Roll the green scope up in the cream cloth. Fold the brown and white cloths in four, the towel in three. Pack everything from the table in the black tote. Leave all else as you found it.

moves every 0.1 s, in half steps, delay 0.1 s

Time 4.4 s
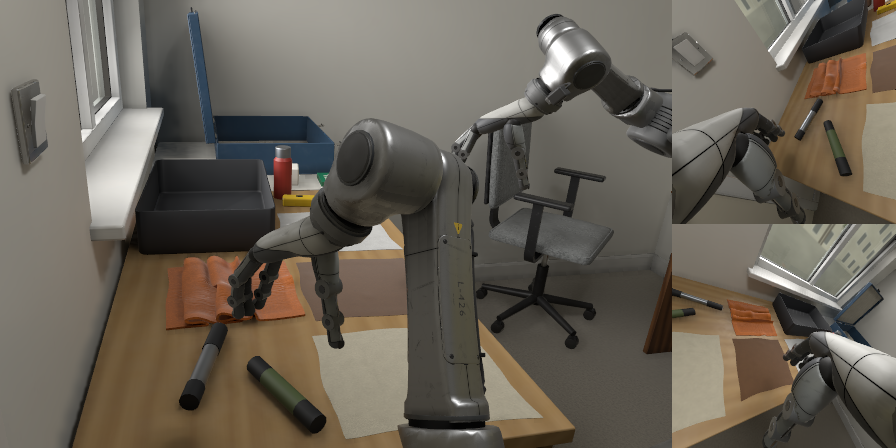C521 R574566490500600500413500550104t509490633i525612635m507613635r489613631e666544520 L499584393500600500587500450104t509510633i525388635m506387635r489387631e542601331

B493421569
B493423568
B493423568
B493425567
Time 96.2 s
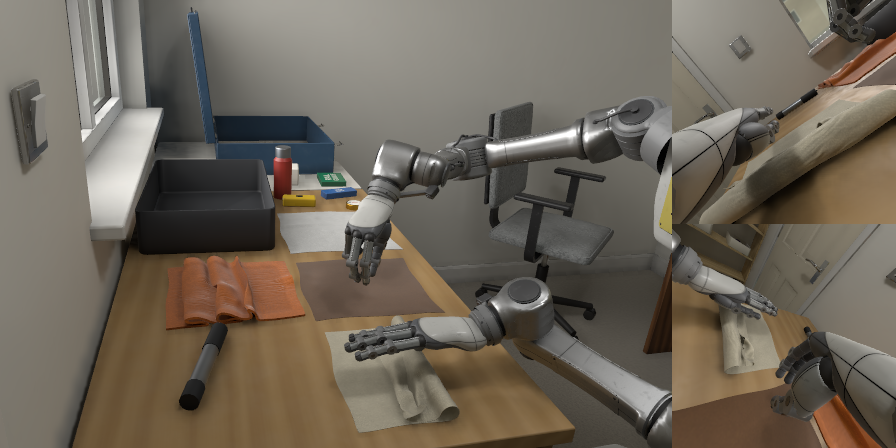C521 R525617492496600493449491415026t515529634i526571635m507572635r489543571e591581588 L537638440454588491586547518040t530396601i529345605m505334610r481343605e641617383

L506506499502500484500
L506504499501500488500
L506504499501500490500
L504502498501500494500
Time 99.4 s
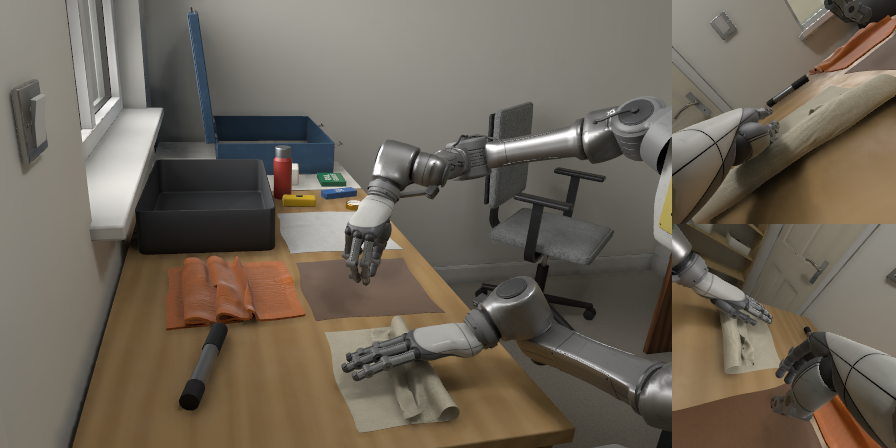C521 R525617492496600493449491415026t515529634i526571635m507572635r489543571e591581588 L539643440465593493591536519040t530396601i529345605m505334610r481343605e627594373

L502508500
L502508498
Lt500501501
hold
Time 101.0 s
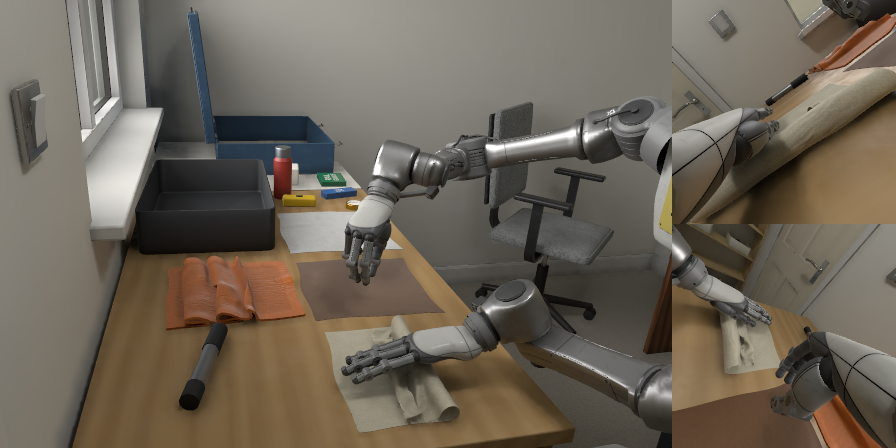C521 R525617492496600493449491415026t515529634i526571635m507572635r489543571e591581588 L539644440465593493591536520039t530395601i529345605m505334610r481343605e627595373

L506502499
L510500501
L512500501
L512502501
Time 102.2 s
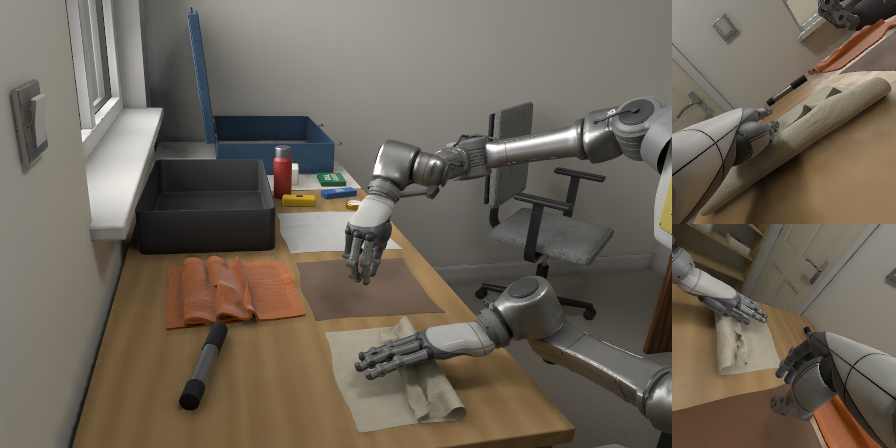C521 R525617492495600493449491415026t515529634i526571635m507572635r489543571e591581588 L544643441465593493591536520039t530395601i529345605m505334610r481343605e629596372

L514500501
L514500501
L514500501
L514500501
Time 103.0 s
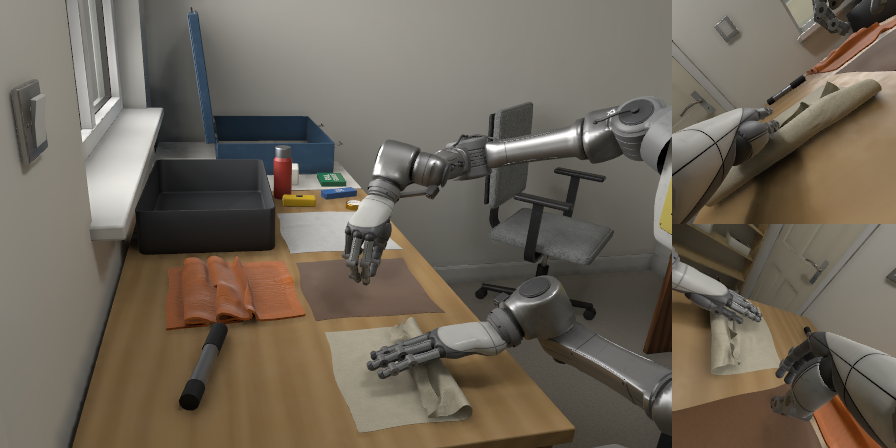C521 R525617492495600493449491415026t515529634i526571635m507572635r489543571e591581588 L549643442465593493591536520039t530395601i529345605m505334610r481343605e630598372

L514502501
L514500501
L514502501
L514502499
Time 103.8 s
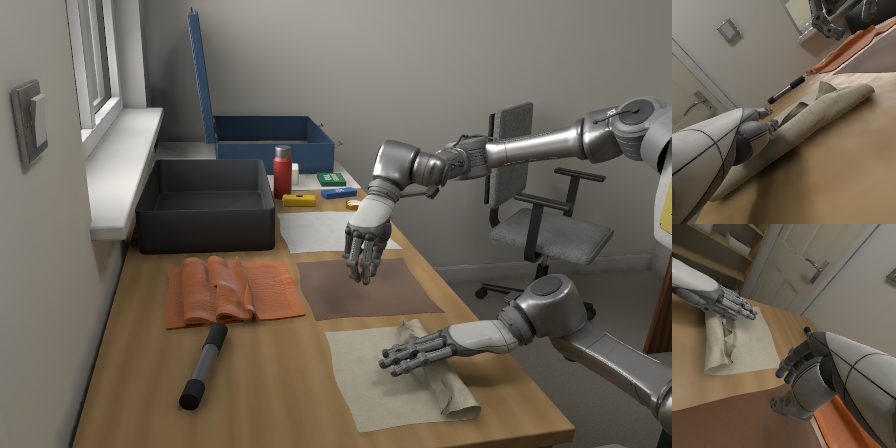C521 R525617492495600493449491415026t515529634i526571635m507572635r489543571e591581588 L553643443465593493591536520037t531393598i529345605m505334610r481343605e632600371

L514504501t499504505
L514504501
L514504501t499504505
L514502499t499505506
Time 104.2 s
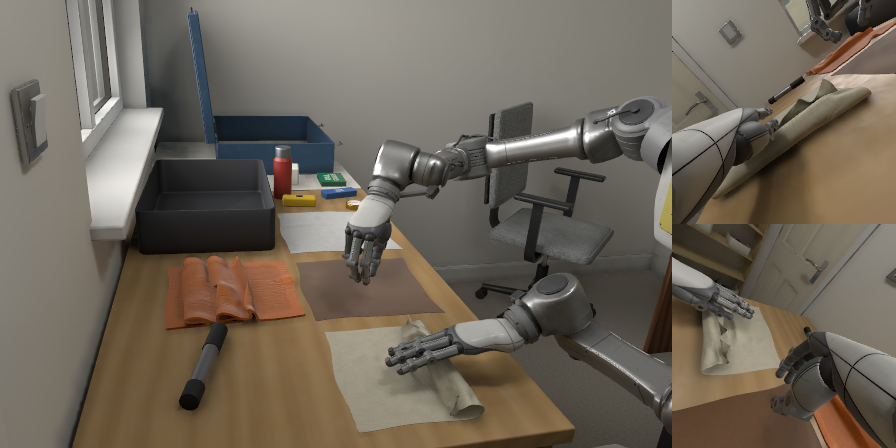C521 R525617492496600493449491415026t515529634i526571635m507572635r489543571e591581588 L556642444465593493591536520037t531393598i529345605m505334610r481343605e633601371

L514502499t498506506
L514502499t498507508
L512504501t499505506
Lt498505507
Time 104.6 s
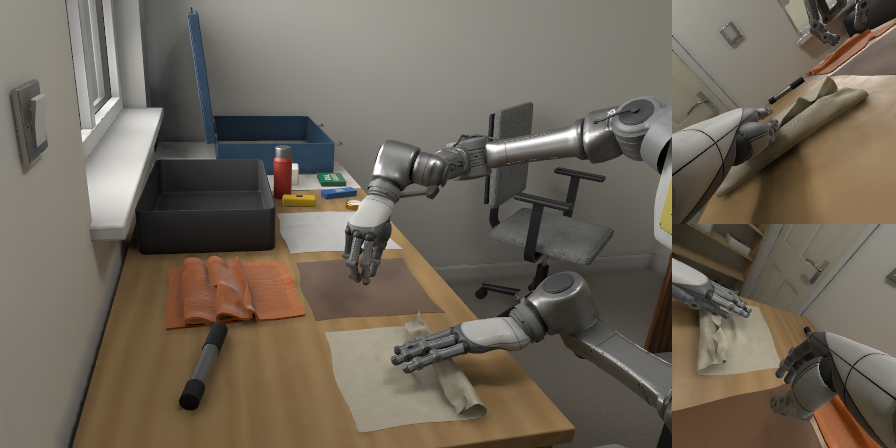C521 R525617492495600493449491415026t515529634i526571635m507572635r489543571e591581588 L558642444464593493591536520038t531394598i529345605m505334610r481343605e634601371

L504506498
Lt498507508
hold
Lt498507508
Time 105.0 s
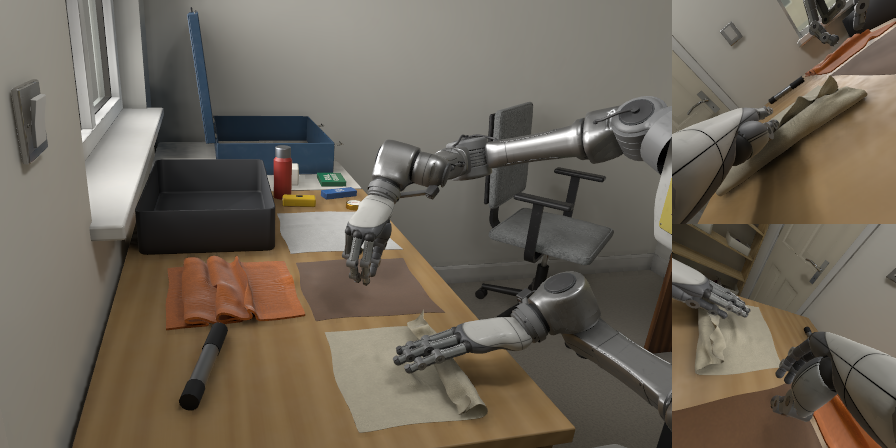C521 R525617492496600493449491415026t515529634i526571635m507572635r489543571e591582588 L559642444465593493591536520038t531394600i529345605m505334610r481343605e634601371

L502504498
L498504498
L494506497
L492506497
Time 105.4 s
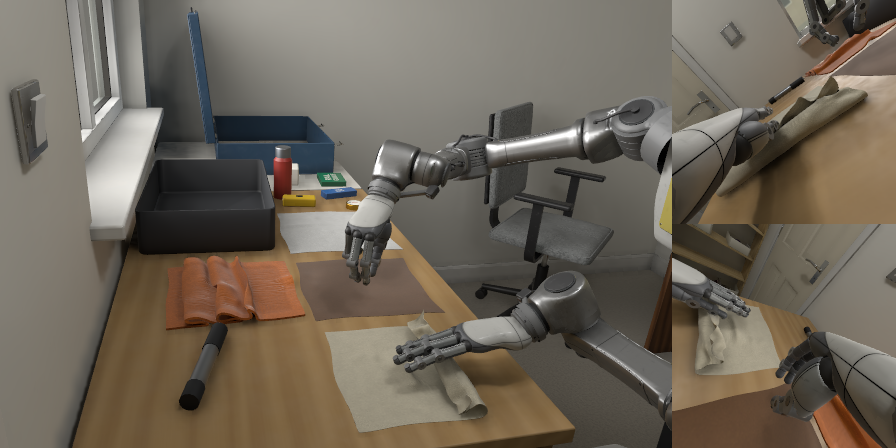C521 R525617492495600493449491415026t515529634i526571635m507572635r489543571e591582588 L559641444465593493591536520040t530396601i529345605m505334610r481343605e634601371

L490504495
L490504495
L490506495
L490506497
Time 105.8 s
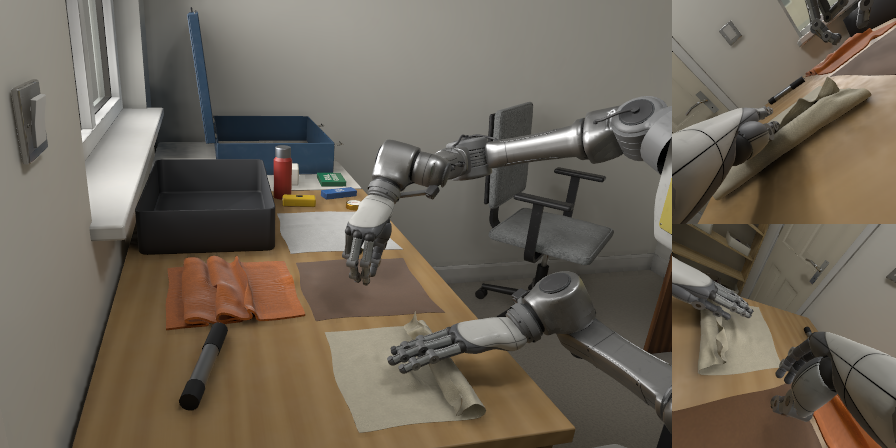C521 R525617492495600493449491415026t515529634i526571635m507572635r489543571e591582588 L556642444465593493591536520041t530396602i529345605m505334610r481343605e633601371

L490504497
L488502495
L488504495t499504504
L490504495t499503503
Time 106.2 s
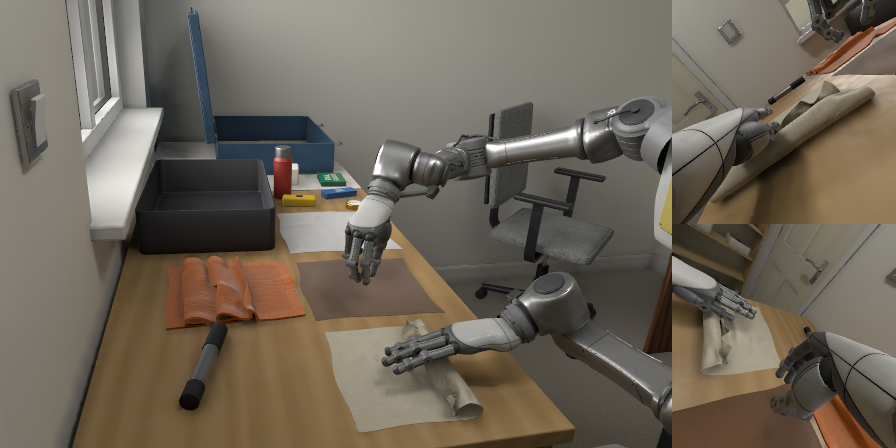C521 R525617492495600493449491415026t515529634i526571635m507572635r489543571e591581588 L554642443465593493591536520042t530398604i529345605m505334610r481343605e633600371

L490504497t500502502
L490506497
L490506495
L490504495
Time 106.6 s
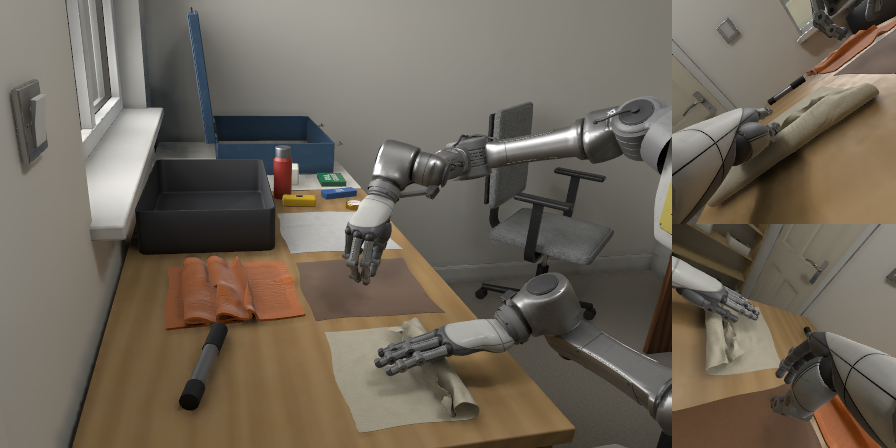C521 R525617492495600493449491415026t515529634i526571635m507572635r489543571e591581588 L551642443465593493591536520042t530398603i529345605m505334610r481343605e632600372

L490504495t500501502
L490506497
L490504497t500499499
L488500497t500499499
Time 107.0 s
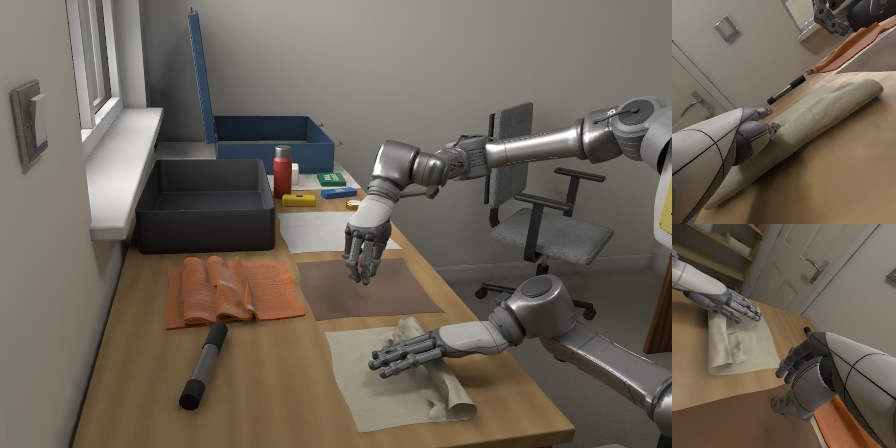C521 R525617492496600493449491415026t515529634i526571635m507572635r489543571e591582588 L549643442465593493591536520043t530399605i529345605m505334610r481343605e631600372

L490500495t500498498
L490504495
L490504497t500499499
L490504497t500501501
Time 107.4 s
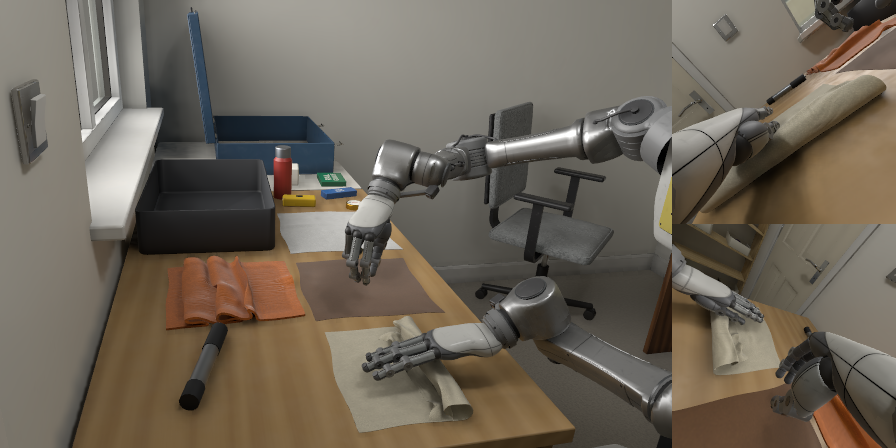C521 R525617492495600493449491415026t515529634i526571635m507572635r489543571e591581588 L546644442465593493591536519040t530396602i529345605m505334610r481343605e631600373

L488504497t500501500
L488504497t500502502
L490506497t499502502
L490508497
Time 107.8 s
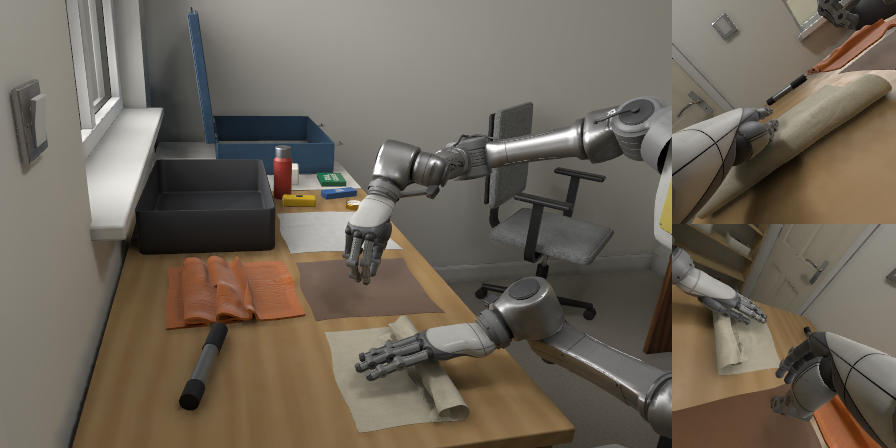C521 R525617492495600493449491415026t515529634i526571635m507572635r489543571e591581588 L544643441465593493591536520038t531394598i529345605m505334610r481343605e630599373

L490506497
L490506495
L490506495
L490504497
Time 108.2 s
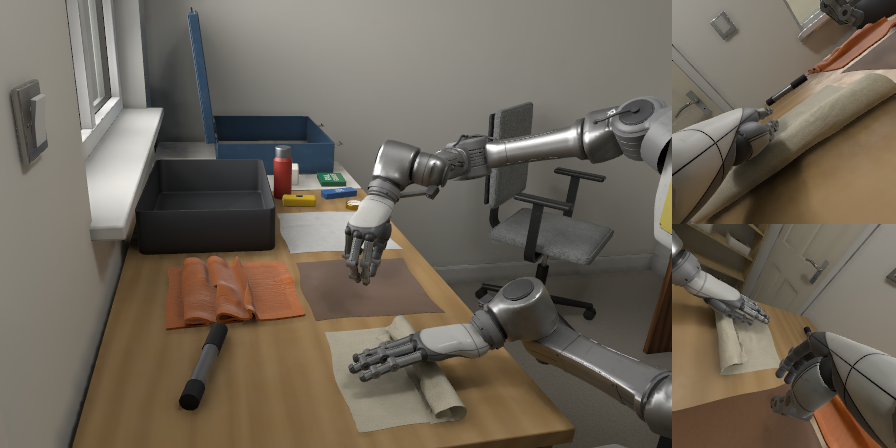C521 R525617492496600493449491415026t515529634i526571635m507572635r489543571e591582588 L541644441465594493591535520038t531394599i529345605m505334610r481343605e629599374

L490504497
L490506497t499502503
L490506495
L490504497t499503503
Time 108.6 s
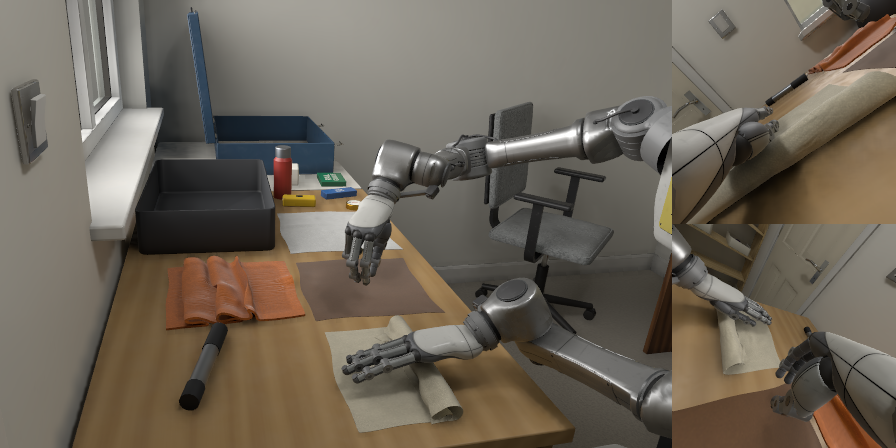C521 R525617492495600493449491415026t515529634i526571635m507572635r489543571e591581588 L539644440465594493592535520039t531395600i529345605m505334610r481343605e629599374

L490502497
L490502497
L492506495t500501502
L494506495
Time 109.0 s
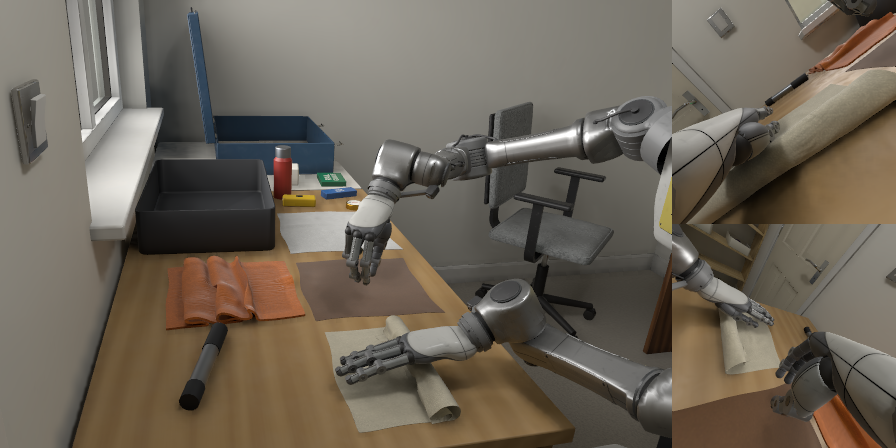C521 R525617492495600493449491415026t515529634i526571635m507572635r489543571e591581588 L536644440465594493592535520040t530396602i529345605m505334610r481343605e628598375

L496504498t500501502
Lt500501501
hold
Lt500499499
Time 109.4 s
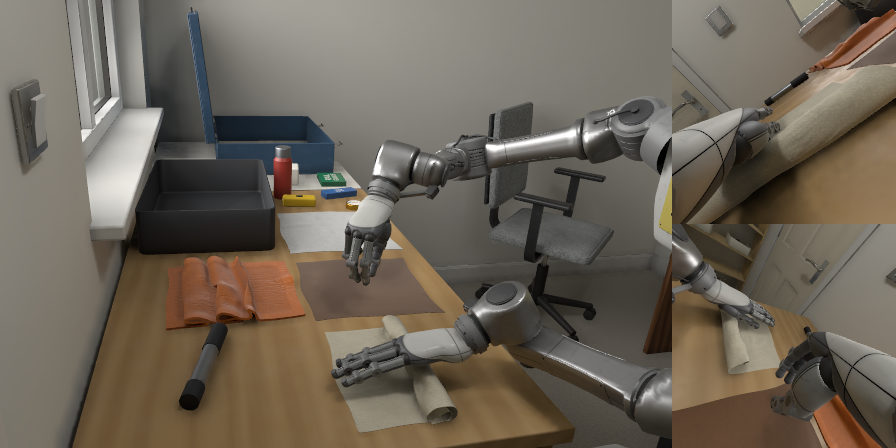C521 R525617492496600493449491415026t515529634i526571635m507572635r489543571e591582588 L535645439466594493592535520041t530397603i529345605m505334610r481343605e628598376

hold
Lt500500499
L504494500
L506488501498500502500
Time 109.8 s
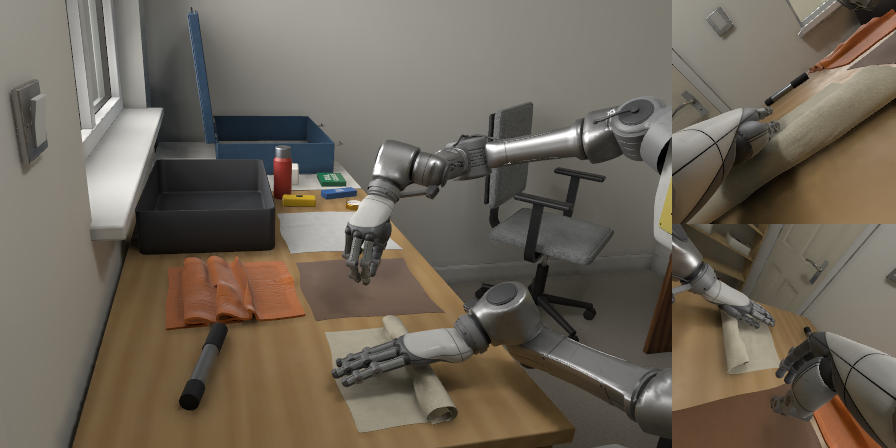C521 R525617492495600493449491415026t515529634i526571635m507572635r489543571e591581588 L535645439465593493591535520040t530396601i529345605m505334610r481343605e628598376

L508482499t500501501
L512476501
L518472504t500499500
L524476502
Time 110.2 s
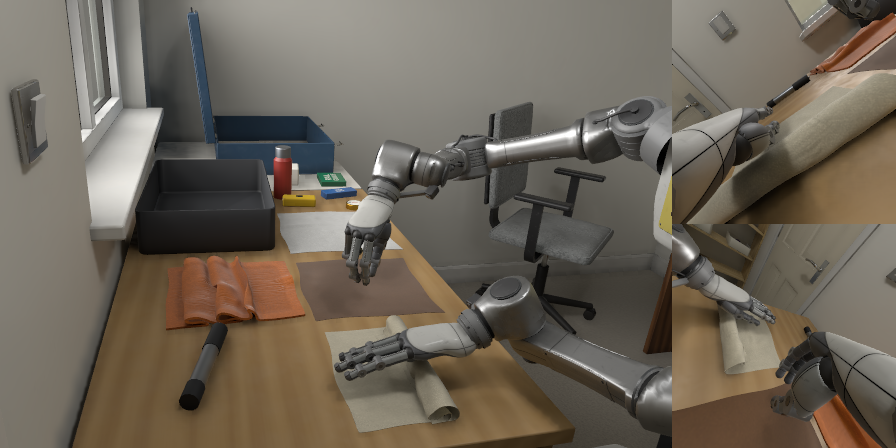C521 R524617492496600493449491415026t515529634i526571635m507572635r489543571e591581588 L536642439465593492591536519040t530396601i529345605m505334610r481343605e628598375

L528480503e503494490
L532484505e503496492
L531486507e503498494
L534490505
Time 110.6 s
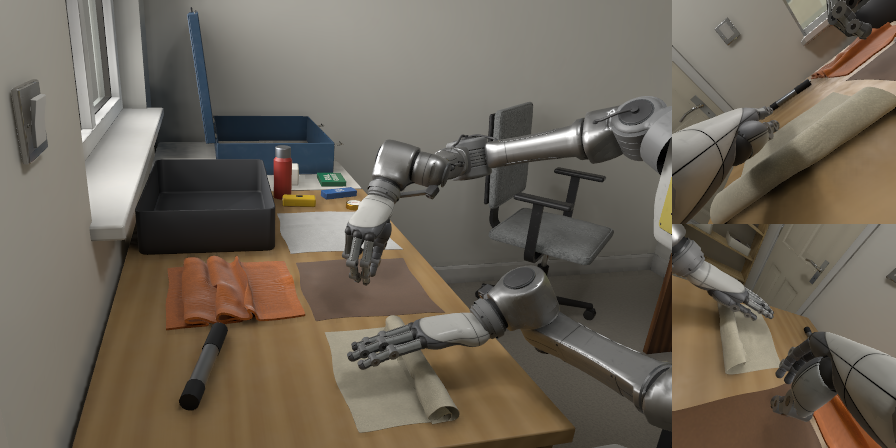C521 R525617492496600493449491415026t515529634i526571635m507572635r489543571e591581588 L541638441464593492591537519039t530395601i529345605m505334610r481343605e629597373

L534492505
L534494505
L532496503
L528496503
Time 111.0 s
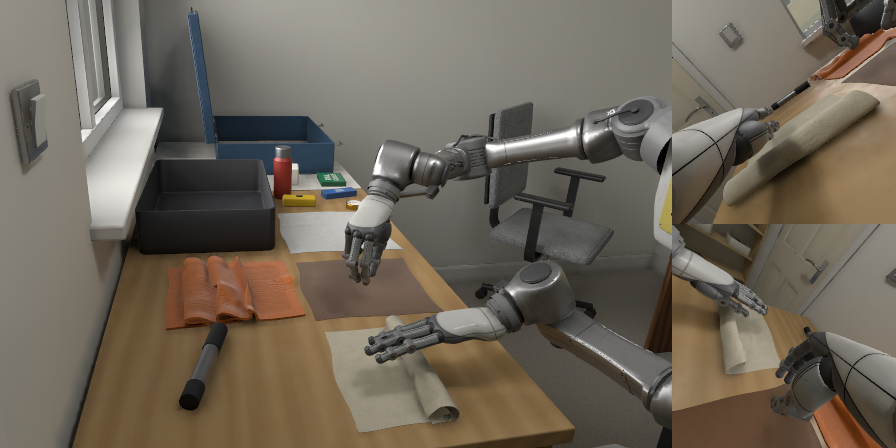C521 R525617492496600493449491415026t515529634i526571635m507572635r489543571e591581588 L549636442464593492591537519039t530395601i529345605m505334610r481343605e631599371

L522496504
L516498504
L512500501
hold
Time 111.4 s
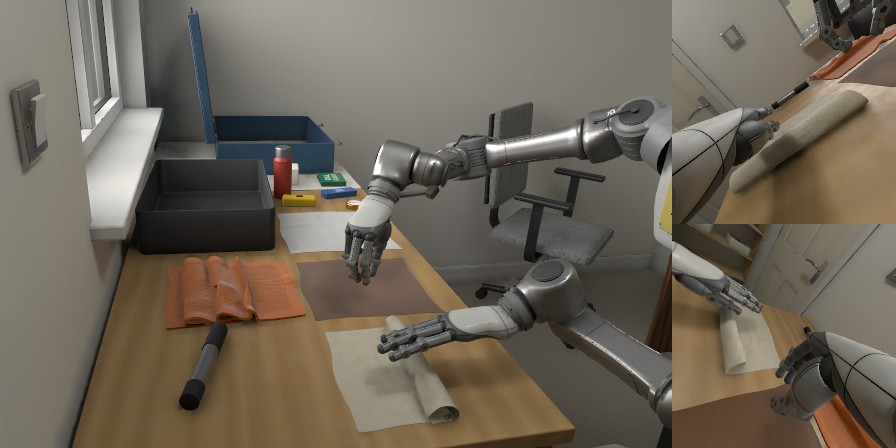C521 R525617492496600493449491415026t515529634i526571635m507572635r489543571e591581588 L552636443464593492591536519039t530395601i529345605m505334610r481343605e632600371

hold
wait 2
L502502500
L502504500e498496500
L504506500
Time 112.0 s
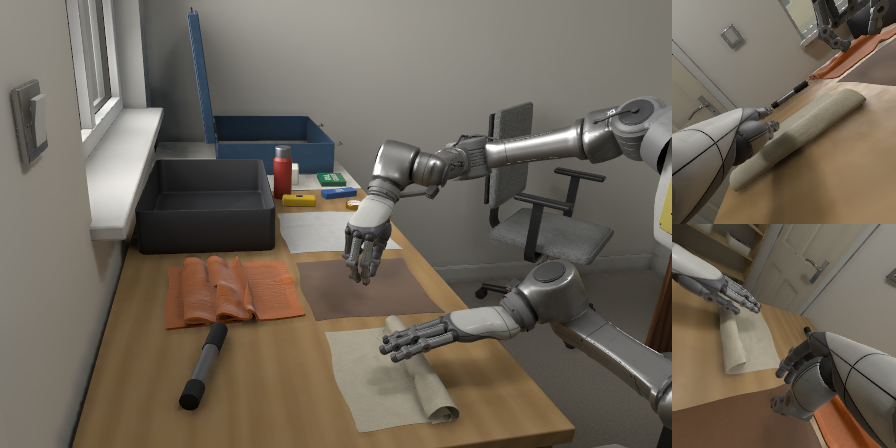C521 R525617492496600493449491415026t515529634i526571635m507572635r489543571e591581588 L553637443465593492591536519039t530395601i529345605m505334610r481343605e632600371

L504504498
L504506500
L502506498
L504506500
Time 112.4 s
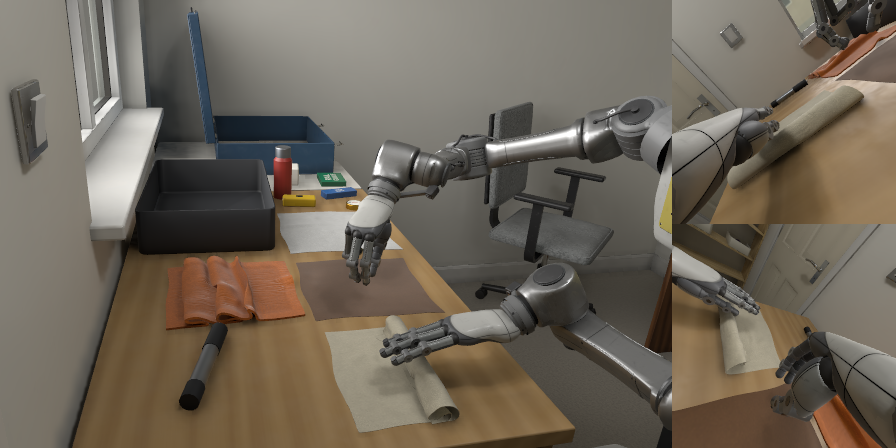C521 R525617492496600493449491415026t515529634i526571635m507572635r489543571e591581588 L553638443465593492591536519039t530395601i529345605m505334610r481343605e632600371

L504506498
L502504500
L502504498
L502504500
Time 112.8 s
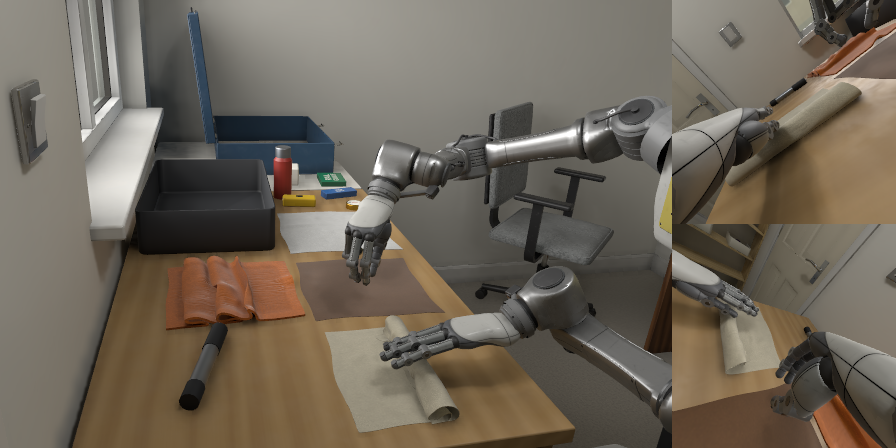C521 R525617492496600493449491415026t515529634i526571635m507572635r489543571e591581588 L553639443465593492591536519039t530395601i529345605m505334610r481343605e633601372

L504506498
L504506500
L502506498t499502503
hold
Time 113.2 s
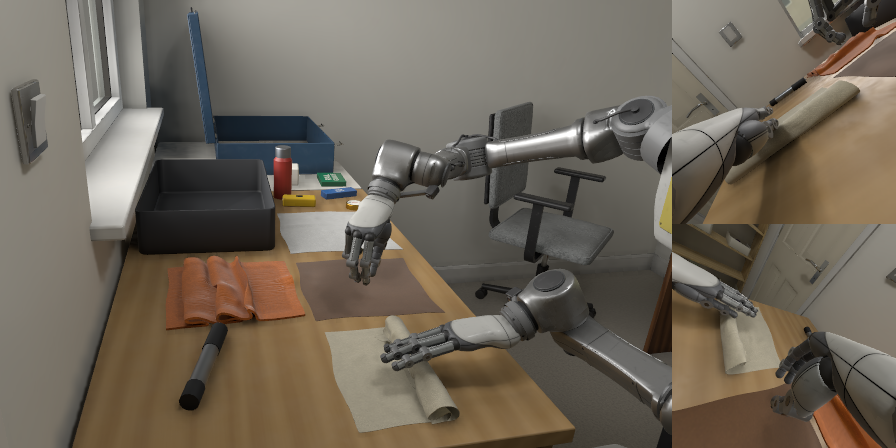C521 R525617492495600493449491415026t515529634i526571635m507572635r489543571e591581588 L554640443464593492591537519037t531393598i529345605m505334610r481343605e633601372

L502502498t499505506
Lt498507508
hold
L500502498t498506506
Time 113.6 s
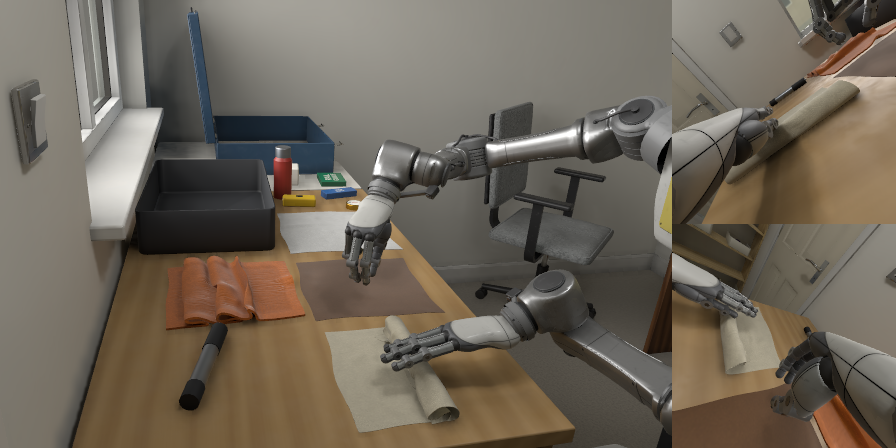C521 R525617492495600493449491415026t515529634i526571635m507572635r489543571e591581588 L554640443464593492591537519037t531393598i529345605m505334610r481343605e633602372

L498504498t498506506
L494504497t498506507
L492504497
L490504497
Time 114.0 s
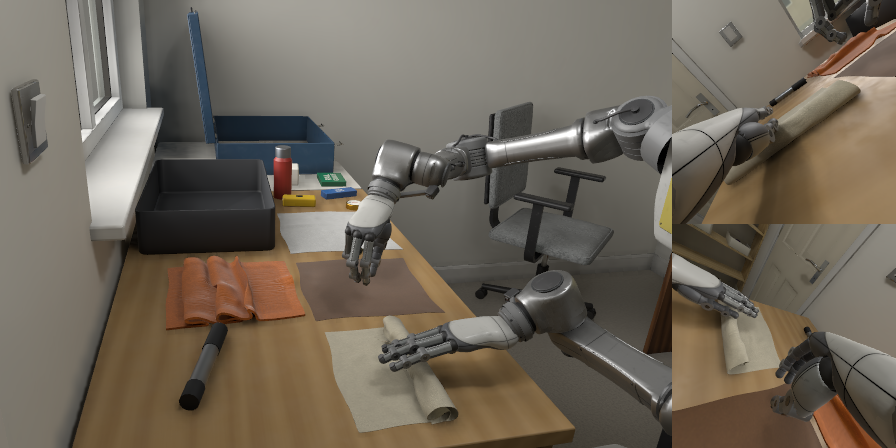C521 R525617492495600493449491415026t515529634i526571635m507572635r489543571e591581588 L552641443464593492591537519038t531394598i529345605m505334610r481343605e633602372

L490504497t498507509
L488504497
L488506497t498506507
L490506495t498507508
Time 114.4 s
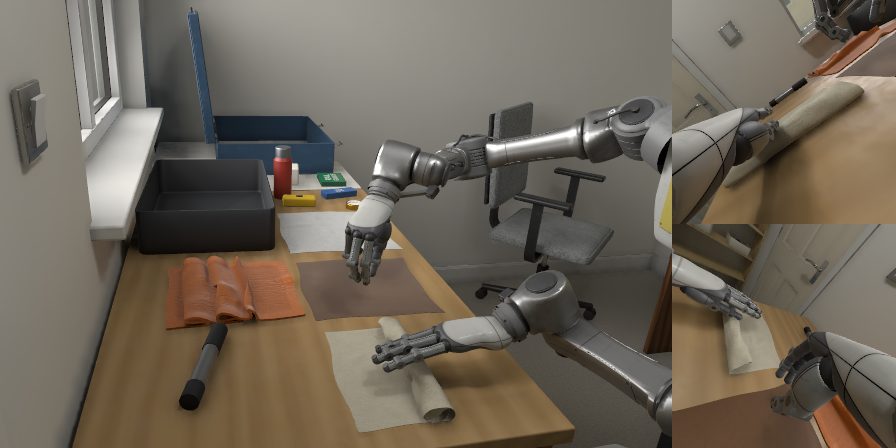C521 R525617492495600493449491415026t515529634i526571635m507572635r489543571e591581588 L550641442464593492591537519039t531395600i529345605m505334610r481343605e633601372

L490506495
L488504497
L488504497
L488506497t498507507
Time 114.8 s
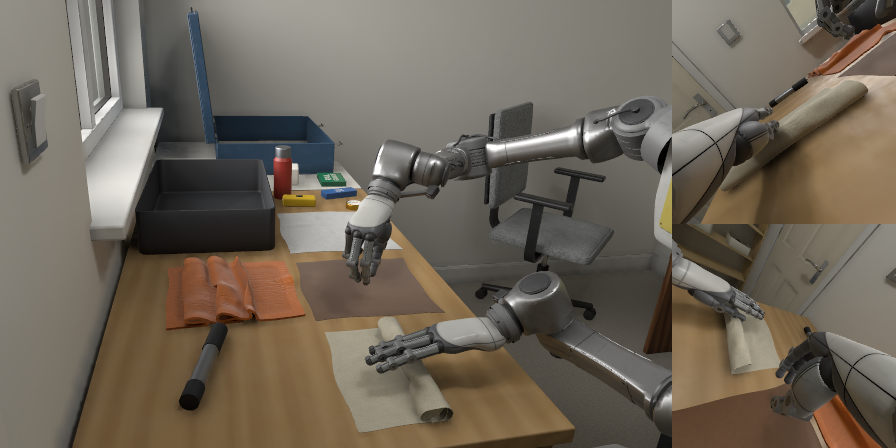C521 R525617492495600493449491415026t515529634i526571635m507572635r489543571e591581588 L547641442464593492591537519040t530395601i529345605m505334610r481343605e632601373

L488506495
L490506495
L490508497t498508509
L488508497
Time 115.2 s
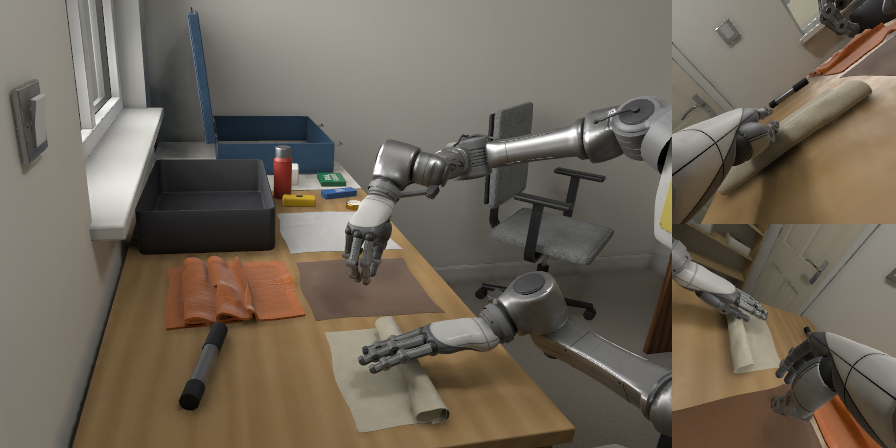C521 R525617493495600493449491415026t515529634i526571635m507572635r489543571e591581588 L545641441464593492591537519040t530395600i529345605m505334610r481343605e631600373

L488508495
L488506495t499506506
L490506497t499505505
L490506497
